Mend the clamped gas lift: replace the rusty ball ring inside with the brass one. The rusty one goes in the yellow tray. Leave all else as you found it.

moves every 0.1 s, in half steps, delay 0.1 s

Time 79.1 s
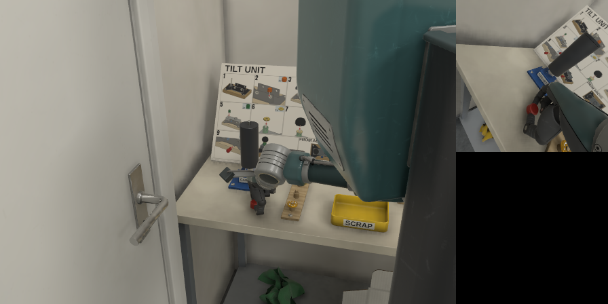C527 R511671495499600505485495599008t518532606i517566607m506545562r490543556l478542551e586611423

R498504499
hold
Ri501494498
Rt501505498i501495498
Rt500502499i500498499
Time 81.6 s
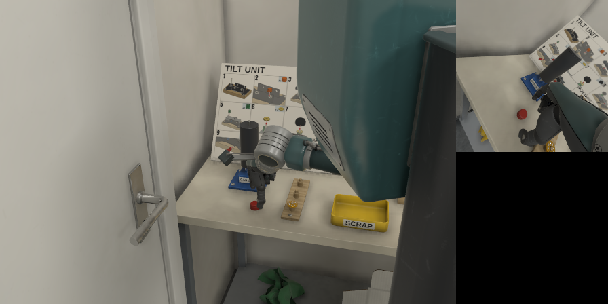C527 R511659495499600505485495599046t515505623i515589624m506544574r490540566l479539559e588610425

hold
R498500499
hold
R498500499
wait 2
R498498499i500501500m500500501
Rt500496501i502505501m499501512
Rt500490501i505510501m498513534
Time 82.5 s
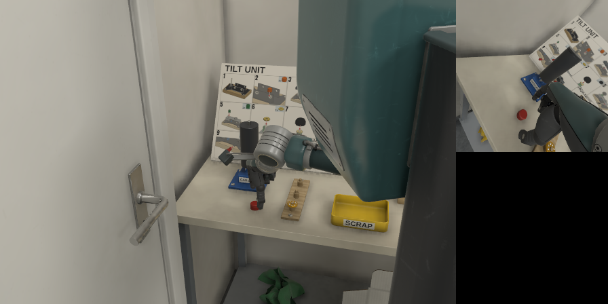C527 R511659495499600505485495599047t515504623i515590624m506544574r490540566l479539559e588610425

Rt500486500i506510501m499544547
Rt500488499i506510499m501557536
Ri504506499m502547515
Rm501524501
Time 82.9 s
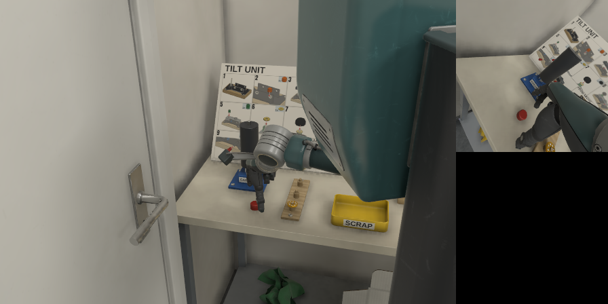C527 R511659495499600505485495599088t515490624i522603625m505582624r490540566l479539559e588610425

hold
hold
R499488497m500501500
R499474497t500508502i500495501m500497500
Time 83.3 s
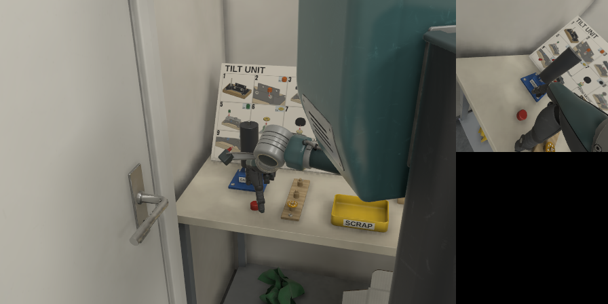C527 R511659495499600505485495599096t515488623i524606624m506606625r490540566l479539559e588610425

R498450499t500514502i500489501m500491500
R499432502t500516501i500486501m500488500
R498412503t500512500i500488500m500488500
R498404506t500508500i500490500m500488500e496482533
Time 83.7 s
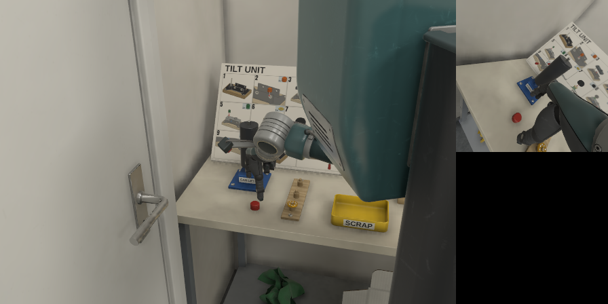C527 R511650495499600505485495599080t515501625i523594626m506598625r490540566l479539559e589609427

R497398512498500499500t500505500i500496500m500494500
R497400519i500497500m500495500
R496402526t500503500i500499500m500499500
R496404533t501509500i500496500m500496500r500500499l500500499
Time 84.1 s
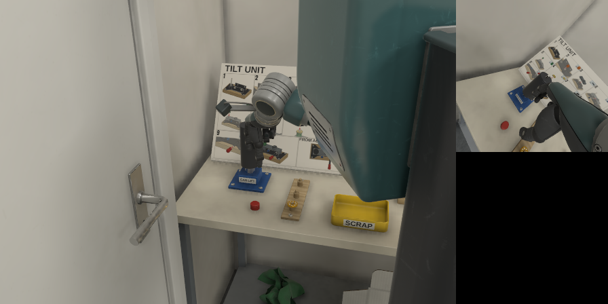C527 R511627499499600504485495599062t515509625i523585626m506587625r490540566l479539559e586604436

R495412546t500501500i500499500m500499500r500500501l501500500
R494420558498500499500t500497500m500499500
R496442571l500500501
R494464577e480450547
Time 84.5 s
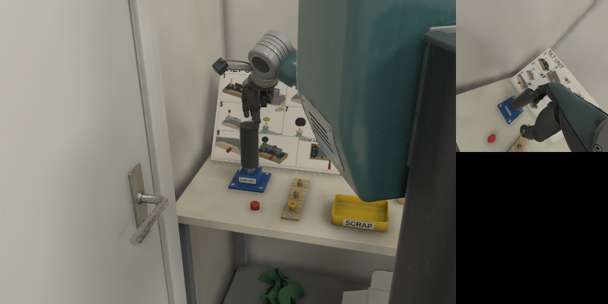C527 R510611508499600504485496599057t515512625i523584626m506585625r490540566l479539559e581597443

R495498572
R496524563
R496554545500500500500
R496572528
